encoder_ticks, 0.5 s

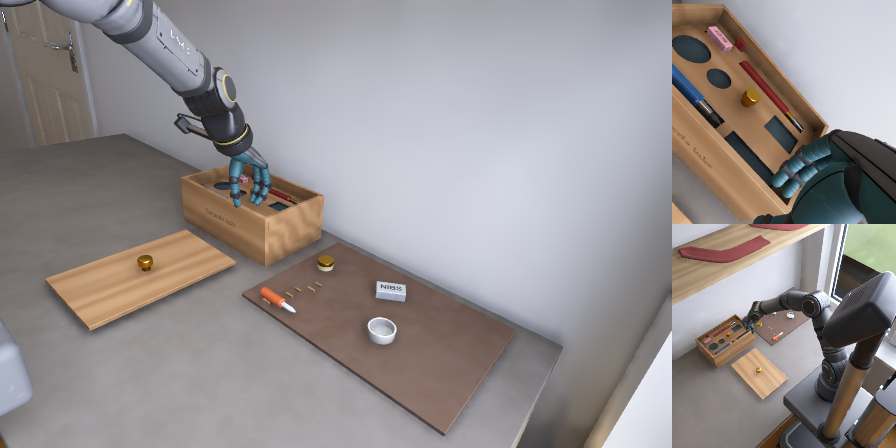R joints 18 38 30 94 -43 28 34, 575 55 140, -15 -2 -99, 99 3 -15, 27, tips 13 19 105, 18 59 105, 4 59 105. Torso joints 573. Base. Camera 126 -512 472, 70 55 -46, 65 -76 9
2251,2486,2391,3118,1557,2368,2436,27,13,19,105,18,59,105,4,59,105,573,0,0,2048

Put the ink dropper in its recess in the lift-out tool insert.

2398,2430,2284,3323,1501,2059,2393,27,13,19,105,18,59,105,4,60,105,573,0,0,2048
